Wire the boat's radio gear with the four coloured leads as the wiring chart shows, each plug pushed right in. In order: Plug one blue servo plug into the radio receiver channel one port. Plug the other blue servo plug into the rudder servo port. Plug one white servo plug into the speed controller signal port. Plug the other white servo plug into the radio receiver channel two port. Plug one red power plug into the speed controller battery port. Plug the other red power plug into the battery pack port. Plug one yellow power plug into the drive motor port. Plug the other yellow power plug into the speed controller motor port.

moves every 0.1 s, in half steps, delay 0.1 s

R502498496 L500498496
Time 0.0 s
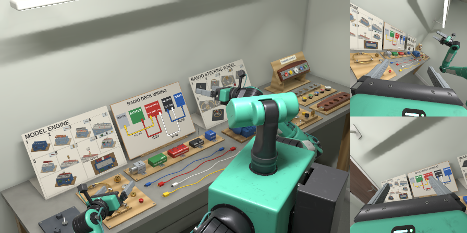C528 R526690663421508560560526576110e634752637 L445734560535507594588463470110e465788448

R502494496 L500496496
R500486496e500486502 L502486498e500488502
R500474498e500476500 L502476498e500476502
R502464496e500466498 L500466496e502466500
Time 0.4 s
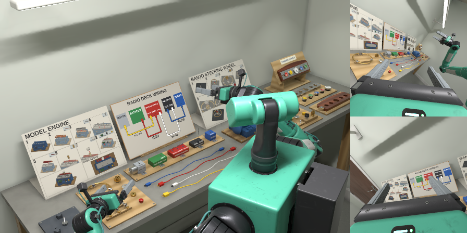C528 R526688663421508560560526576110e634750638 L445732560535507594588463470110e465787448

R502456496e500458502 L500456496e498460502
R500448496e500446508 L502446496e494454504
R500448496e500448506 L502450498e494456504
R502452496e500452504 L500452498e496456502
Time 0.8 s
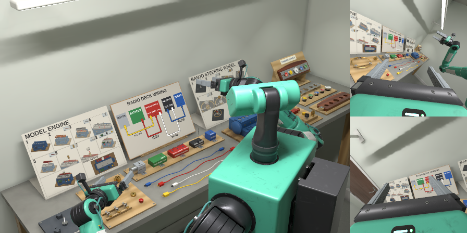C528 R526679663421508560560526576110e634741638 L445722560535507594588463470110e465778448

R502458496e500458500 L500458498e500458500
R500454496e500456502 L500456496e500458502
R500456496e500458500 L500458496e500458500
R502456496e500458500 L500458496e500458500
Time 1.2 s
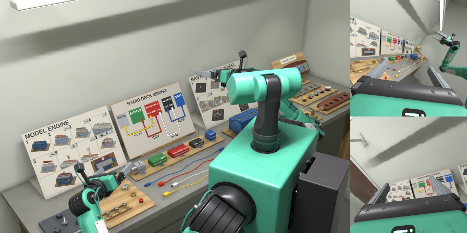C528 R526669663421508560560526576110e634732639 L445713560535507594588463471110e464769449

R502456496e500456500 L502456496e500458502
R500456496e500456502 L502456496e500458502
R500456498e500456502 L500456498e500458502
R502456498e500458500 L500458498e500458502
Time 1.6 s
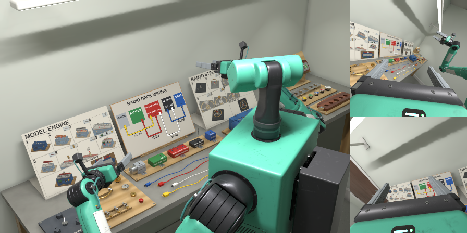C528 R526660663421508560560526576110e634722639 L445703560535508594588463471110e464760448

R502458496e500460500 L500458496e500460500
R502458496e500458502 L502458496e500460500
R500456496e500458502 L502458496e500460502
R500458496e500458500 L500460496e500460502
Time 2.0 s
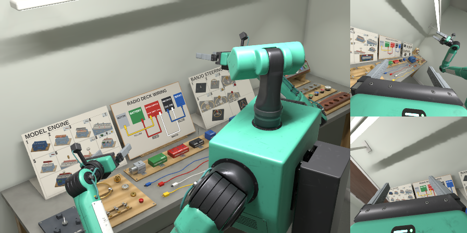C528 R526651663421508560560526576110e634714639 L445694560535507594588463471110e464751448

R502458496e500458500 L500458498e500458502
R502460496e500462498 L500462498e502460500
R502470496e500472492 L502470496e506464498
R500482496e500484494 L502482496e506478498
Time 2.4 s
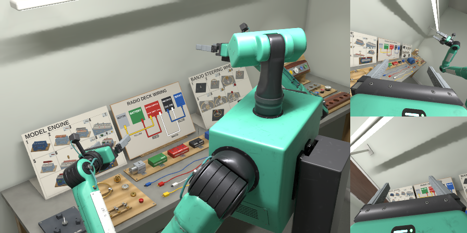C528 R526644663421508560560526576110e634705638 L445687560535507594588463471110e465742448

Re500492500
hold
hold
R502496496
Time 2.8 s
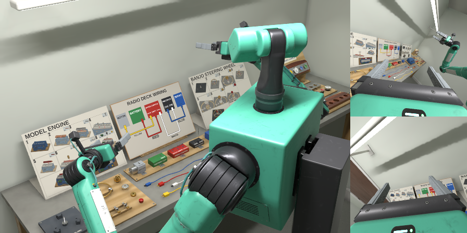C528 R526642663421508560560526576110e634703637 L445685560535507594588463471110e466739448

hold
B501499499
B503493496
B507485492
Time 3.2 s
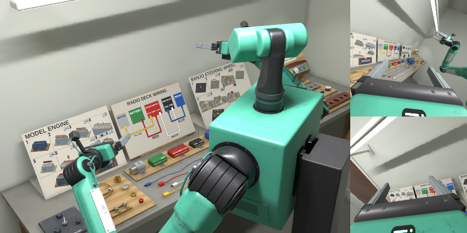C528 R527641663421508561560526576110e634703637 L445685561535507593588463470110e465739448

B511476487
B515467482
B518459477
L506498504 B521452473
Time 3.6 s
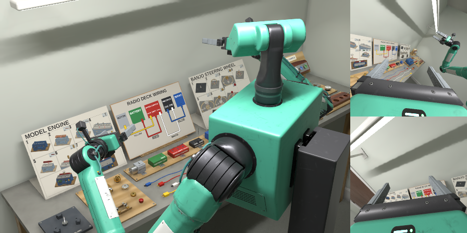C528 R535641677424508564564525573110e641703646 L450685579539507592586463466110e465739463

B523447471
B525442468
B526439466
B527437465
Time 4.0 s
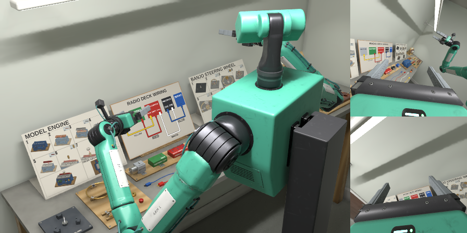C528 R556641705430508571570526567110e658703663 L462685615547507588583463458110e466739497

B527437465
B527438466
B526441468
B524444469
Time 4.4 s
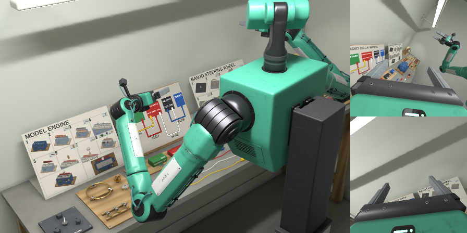C528 R584642735438508578577526559110e680703682 L480685655556508582578463450110e472739536

B521451472
B519457476
B517463480
B513472484
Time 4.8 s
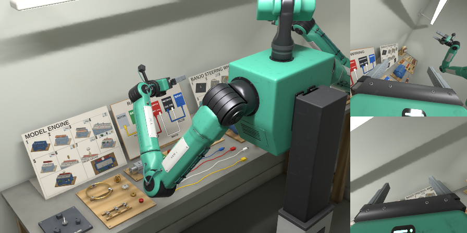C528 R607642755444508582581526553110e699703696 L497685684563508578574463444110e480739568

B509481488
B505489494
hold
hold
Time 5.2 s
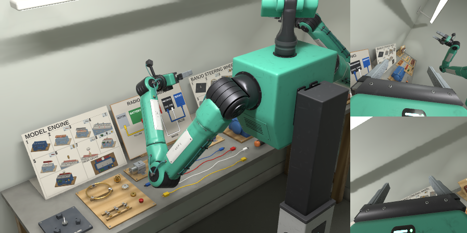C528 R615642762446508584582526550110e707703701 L503685694565508576572463442110e483739581

hold
hold
hold
hold
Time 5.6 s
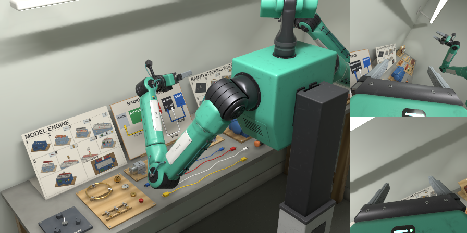C528 R614642762446508584583526550110e707703701 L503685694565507576572463442110e483739581

hold
hold
hold
hold
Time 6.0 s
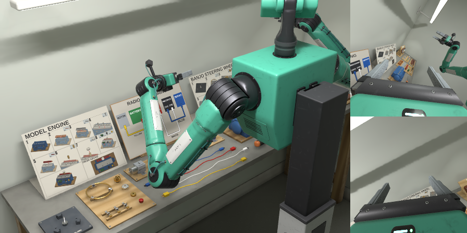C528 R614642762446508584583526550110e707703701 L503685694565507576572463442110e483739582

Re508490498
Re524474493
Re533462488
Re533458488
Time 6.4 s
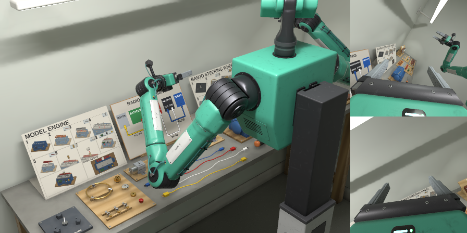C528 R614642762446508584583526550110e709701700 L503685694565507576572463442110e483739582

Re531460489
Re529462489
Re525462489
Re522464491
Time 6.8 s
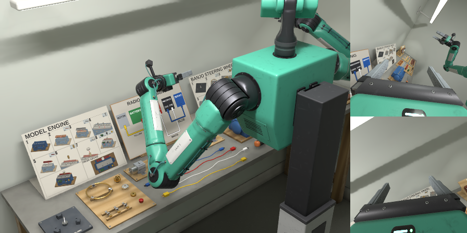C528 R614642762446508584583526550110e716693697 L503685694565507576572463442110e483739581

R492504498500500500460e516464497 L498502496500500502460
R472516505500500500460e507460512 L496506492498502504460
R449530514500500500460 L493512488494504508460
R429544525500500500460 L489518485491504512460
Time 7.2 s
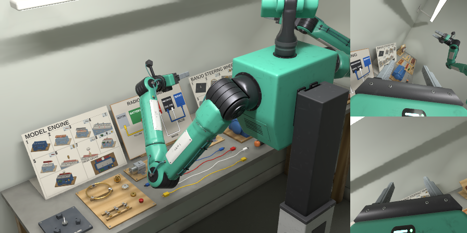C528 R611644763446508584582526550072e719685697 L503686693565510575573463442069e483739581

R420554530500500500460 L485522481489504514460
R424562530500500500471 L485526479489506516500
R433572521 L487526477487506517500
R444584501 L487528477487506517500
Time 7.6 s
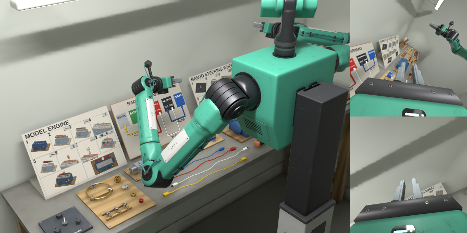C528 R594657771446508584583526550020e716665708 L500692690566523571574467442020e478736578

R457590482502496498500 L485528477487506517500
R469582473502484496500 L483528477487508517500
R479570471502472494500 L485528477487508517500
R489556473504466494500 L489526477487506517500
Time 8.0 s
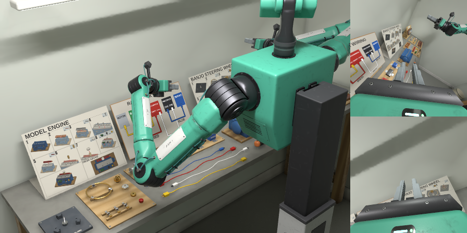C528 R585676768440508580579523557020e708645717 L496698686566538565575471441020e472731575

R495546472506462492500 L489526477487506519500
R495540470506460492500 L487528477487506519500
R496536468504462492500e532568461 L485528479487506517500
R496534466504462492500e524556465 L483528479487506517500
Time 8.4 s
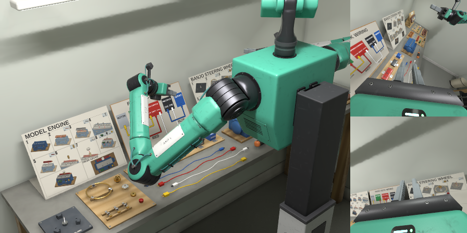C528 R583687762421509561561517577020e715659710 L493705682562553558577477440020e467726572

R498530464506460492500e518548469 L483528479485506517500
R500526464506460492500e513546473 L485528479485506517500
R504526462506462492500 L485528479487508517500
R504522460506462492500 L485526477487508517500
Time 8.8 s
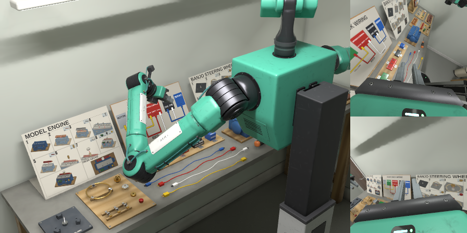C528 R583694755407512536537511592020e719671703 L489711678556566549577481439020e463722571

R502522460504462492500e496538492 L487526477487506517500e490488502
R500522462504462492500 L485528479487506517500
R498522462506462492500 L485528479487506517500
R498524464506462492500 L485526479487506519500
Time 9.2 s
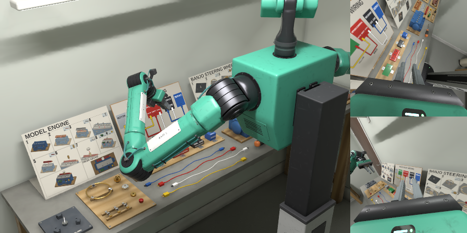C528 R583700747402517509510506599020e719680699 L486718674549578540576485436020e460719570

R498524466506462492500 L487528479487506519500
R496524468506462492500 L485528479487506517500
R493526470504462490500 L485526479487506517500
R493528474504462490500 L487526479487506517500
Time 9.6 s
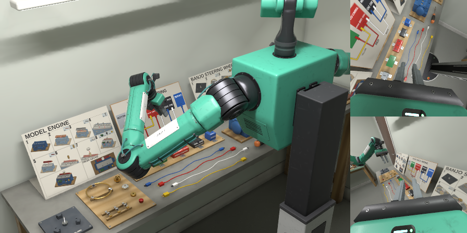C528 R581706740404523482482502598020e715683704 L483724670539587530575489434020e458716569

R491530476506462492500 L487528477487506517500
R489532477506462492500 L485528479487506517500
R485534477506462490500 L485526479487508517500
R483534479509464488500 L487526479487508517500e486478503
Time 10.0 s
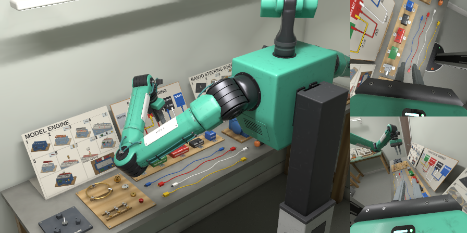C528 R579713736415530456454500589020e707691710 L480730666528594520572493431020e456713569

R483536481511472484500 L487528479487506517500e482472499
R483536481517484477500 L485526479487506517500e488480503
R485534481521494471500 L487526479487506517500e492486506
R487532483524500469500 L487526479487506519500e488478505
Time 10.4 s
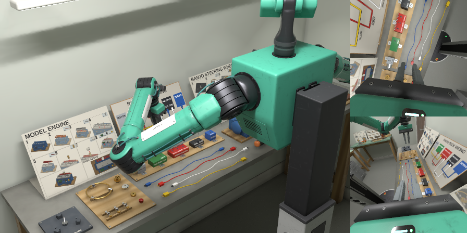C528 R575720733428543445440500580020e696697717 L477736663518598510570495429020e453709569

R485532483526502469500 L487526479487506519500e486476505
R483532483526500469500 L485526479487506517500e490484508
R483534485526500469500 L487528479487506517500e495492512
R485534485526502469500 L487526481487506517500e492484510
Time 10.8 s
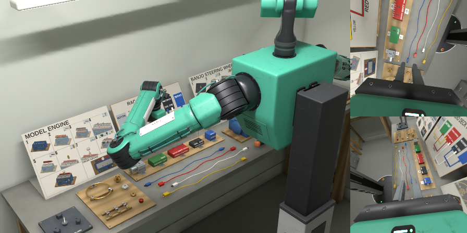C528 R571729729443570456439500579020e691695721 L473743658502600499567498426020e451705570

R485532483526502469500 L487526481487506517500e489480512
R485530483524500469500 L487526481487506517500e493488512
R483530485524500469500 L489526481487506517500
R483532485526500469500 L489528481487506517500
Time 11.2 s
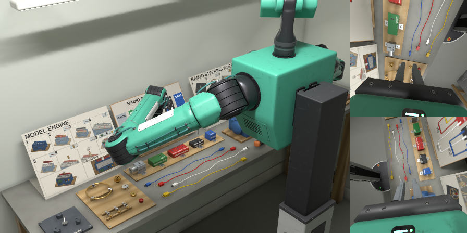C528 R568736726462588470439501580020e681697726 L470749655489599490563499423020e449702571

R483534483526500469500 L489528481487506517500e495492516
R483532483524500469500e425512520 L489528483487504517500e491482522
R483532483524500469500e421508520 L489528485487500519500e491480528
R483532483526500469500 L493530486485500517500e494484532
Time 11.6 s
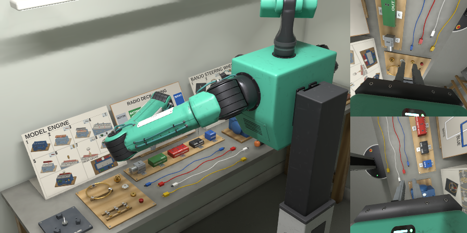C528 R563744723484598487440501580020e667701731 L467756651475595481561500421020e448700574

R485532483526500469500 L493530486485500517500e496486534
R483532483526500469500 L495530488487500517500e498486540
R483532483524500469500e411498510 L495532488487500519500e498488540
R483532483524500469500e407478516 L496532490487500517500e502490544
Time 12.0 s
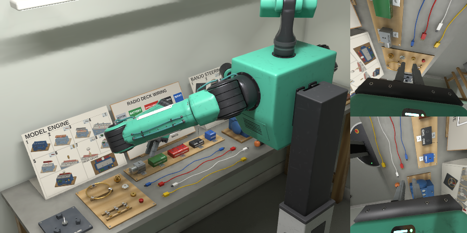C528 R559751720508600505440501580020e649704734 L465763649462588471561500421020e447697581

R485534485526500469500e405468515 L496530492487500515500e504490546
R487536485525502471500e403468509 L498528494487500515500e504490548
R489536487523502471500e402468501 L500526496489500514500e506492548
R490534490524500469500e398470493 L500526496491500512500e506492544
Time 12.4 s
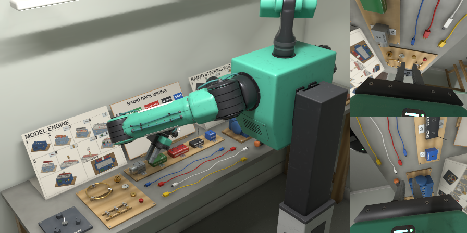C528 R556759717530592523440500580020e629698737 L464770647452579463561500421020e448694590

R490536490523500471500e399474485 L500528496494500508500e506490538
R490536490521500473500e405484477 L500530496e507494530
R492540492517500477500e417490474 L502528498e507502518
R494550492511500486500e435490477 L502524498
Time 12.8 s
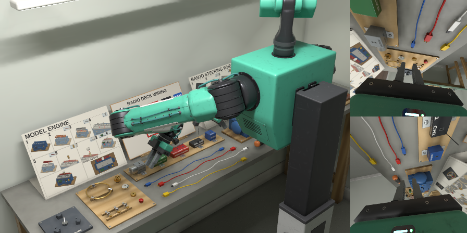C528 R553768715550578537440500580020e607693734 L464777646448576460561500421020e449692598

R498556494e451490482 L502520498
R500550498e469494486 L504516500
R502538500e484506489 L504512500
R502526498 L504506500
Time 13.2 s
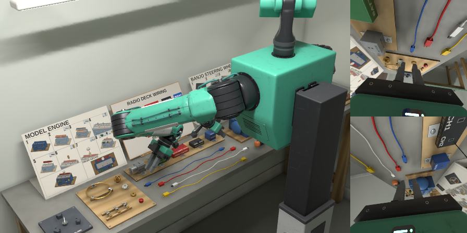C528 R553779715553575540440500580020e596691731 L463781646448576460561500421020e450694599

R502514498 L502502500
L502500500
hold
hold
hold
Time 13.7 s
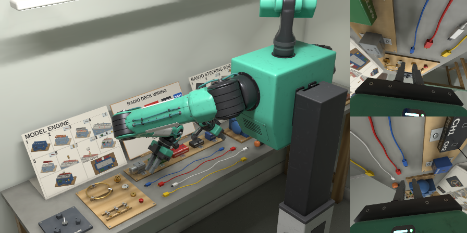C528 R553782715553575539440500580020e596693730 L464782647448576460561500421020e451695599

hold
L502496498
R504498498 L504496498
hold
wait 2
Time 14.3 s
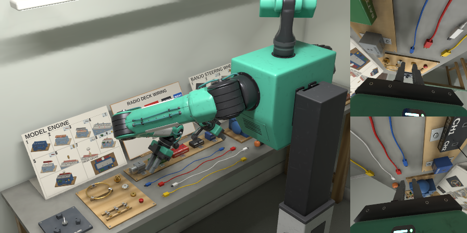C528 R553782715552576539440500580020e596693730 L464782646448576460561500421020e451695599

R500518496500498500500 L500516494500500502500
R498538492 L501536488
R496546490500498500500 L499542488
R498542492500496500500 L498538490
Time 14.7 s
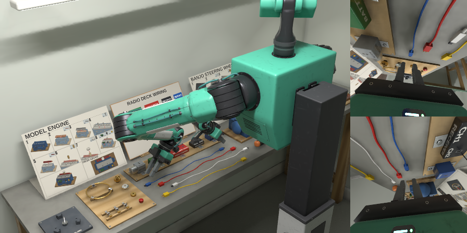C528 R552787714552575540439500579020e595695728 L464787645448575460561500421020e452697599

R500538496 L500536494500498500500
R502534498 L504532496
R502526500 L504524498
R502518498 L502516500
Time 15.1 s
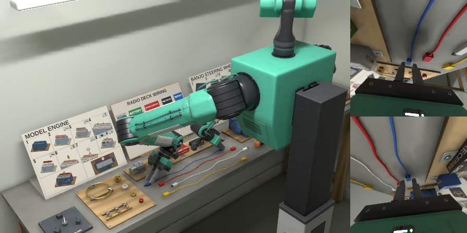C528 R552795713552575540438501578020e593700724 L463794644448575459562500421020e454701600

R502508498
L502500498
hold
R502498500500500502480 L502498498500500500480
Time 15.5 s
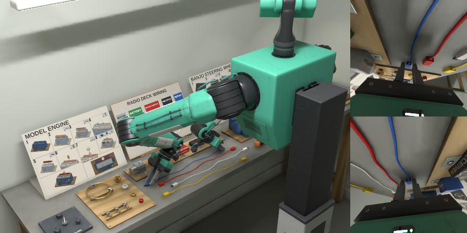C528 R552797713552575540438501578020e592701723 L463797644448575459562500421020e455702600

L502498500
hold
hold
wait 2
R500488496498500504500 L506476502502500498500
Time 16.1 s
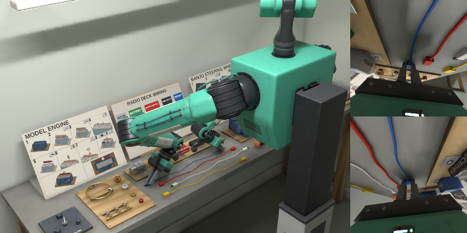C528 R552797713551576540438500578012e593701724 L463797644448575459562500421012e455702600

R498478496494500508500 L512452507506500494500
R498472496487500515500 L517436513513500485500
R500472496483500521500 L525434517519500477500
R500470498481500525500 L537442526523500473500
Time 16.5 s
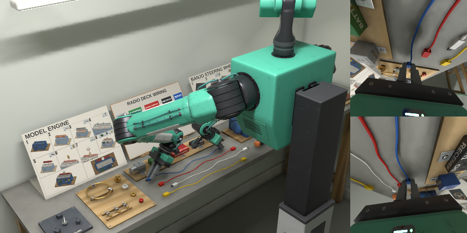C528 R551794712546581537438500578012e596698727 L465789646453580463561500421012e451697597

R502470498479502525500 L546456534523500471500
R502470498479500525500 L552472541523500471500
R500470500479500525500 L552480543523500471500
R502470500479500525500 L554484543523500471500
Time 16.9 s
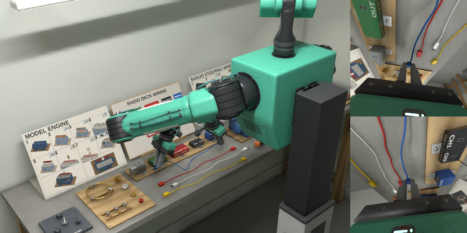C528 R551788712532591525438500579012e609693735 L473779651469592476562501421012e447693590

R504470500481500525500 L554486541525500471500
R504470500481500525500 L554486541525500471500
R506470500479500525500 L552486541525500471500
R508472504479500525500 L554488541526500469500
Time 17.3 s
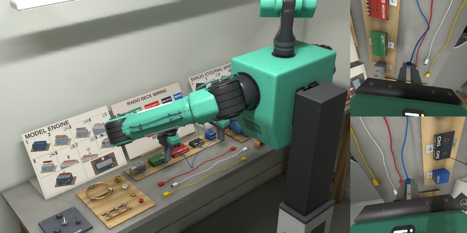C528 R551781712511599510438499579012e624689740 L486776662493600495562501421012e447694587

R510474508479500525500 L554490541525500471500
R509480514479500525500 L552490541523500471500
R503484518479500525500 L552492539523502471500
R497488522479500525500 L550494540525500471500
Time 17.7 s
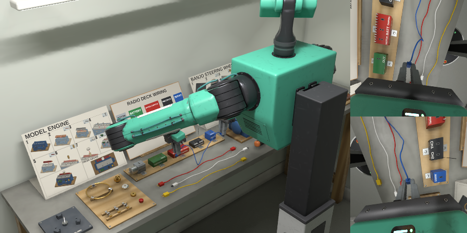C528 R552776714492600494438500579012e640687741 L498774671515598513562501422012e448697584

R495492524479500525500 L550496538525500471500
R493494522481500527500 L552498539526500469500
R493494522481500527500 L552498539526500469500e514528499
R493494522479500525500 L552500539523500471500
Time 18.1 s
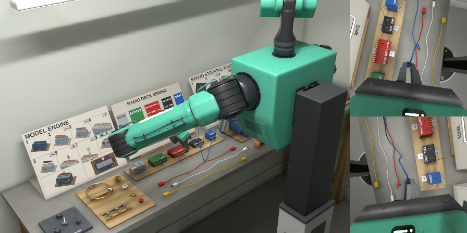C528 R551774719473594479438500579012e652688740 L509773680537588530562501422012e451703582

R491494524479500525500 L552502539523500471500
R491496522481500525500 L554504541523500473500
R491496520481500525500 L556504547519500477500
R491498520481500525500 L553504565513500487500
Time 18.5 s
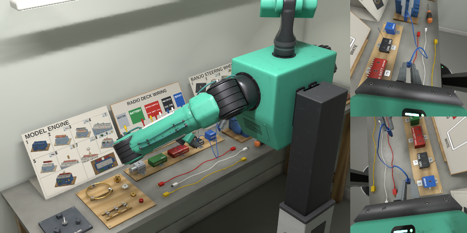C528 R549773725456583466438500579012e659691738 L520773688554572543562500422012e455711582

R491498522481500525500 L542504580
R487498525483500521500 L512504587
R481498529489500516500 L478504583
R472496533496500508500 L459504568
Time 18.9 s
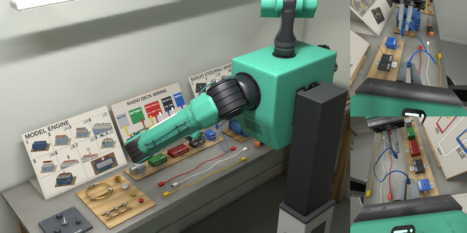C528 R547773730443568455438500579012e662698734 L529775705559566547562500421012e463717596

R466496534e456506506 L453504556
R469500531 L458504546
R475506525 L466506536
R487512515 L479514523500500500500
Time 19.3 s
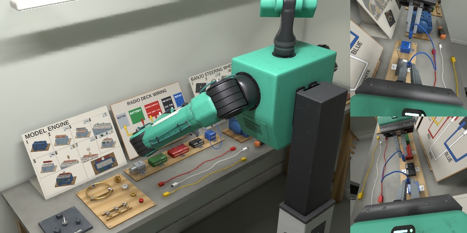C528 R541773738440565453438500579012e655701734 L520776719559566547562500421012e467717606

R496516506 L489520512
R498514500 L498518504
R498508498 L498510498
L498504496
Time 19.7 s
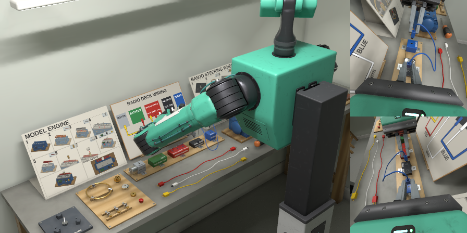C528 R539777741440565453438500579012e651703734 L517780723559566546562500421012e470718609

R500500496
hold
hold
hold
